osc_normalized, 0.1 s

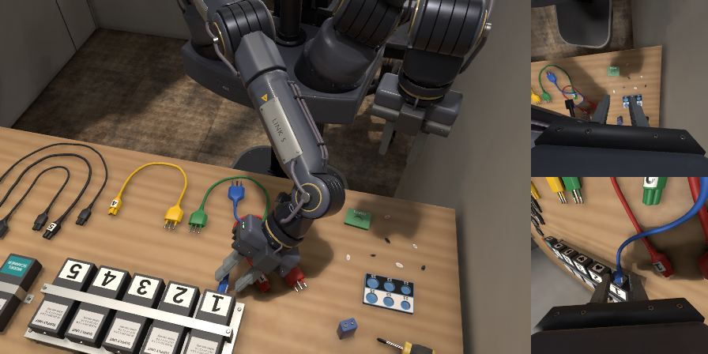R 598 158 51, 52 -46 -72, -16 77 -62, 33. L 365 350 243, 0 0 -100, 0 100 0, 34. Camera 865 347 739, -57 -26 -78, -42 91 0

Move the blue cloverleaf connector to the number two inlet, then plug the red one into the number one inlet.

[0.017, -0.013, -0.028, 0.000, 0.000, 0.000, 0.48, 0.000, 0.000, 0.000, 0.000, 0.000, 0.000, 0.39]
